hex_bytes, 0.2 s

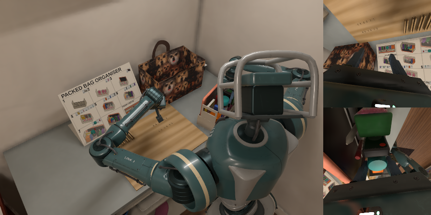R 346 953 993, -16 94 -30, 88 0 -47, 52. L -42 890 861, -7 86 50, -99 0 -14, 71. Base. Camera 1102, 0 72 70, 100 -1 0

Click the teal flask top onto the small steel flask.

8317FF87C7F37E98049DA80080080080080080059E800800800
